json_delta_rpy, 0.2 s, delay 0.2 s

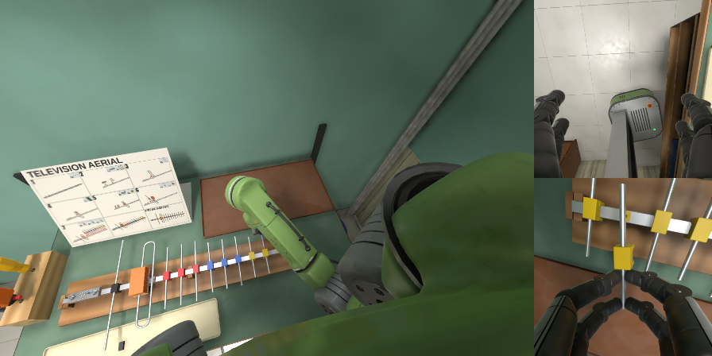R 345 -144 97, 2 -22 -98, 0 98 -22, 1, tips 18 -8 146, 18 9 146, -18 8 146, -18 -8 146. L 19 541 134, 0 0 -100, 96 -28 0, 126, tips 18 74 147, 18 -74 147, -18 -74 147, -18 74 147. Base. Head -25 55. Camera 96 -29 760, 52 -24 -82, -42 -91 0

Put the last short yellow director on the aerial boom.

{"right": {"position": {"x": -6.2, "y": -2.1, "z": -6.2}, "rotation": {"roll": -0.3, "pitch": 0.3, "yaw": -1.4}}}
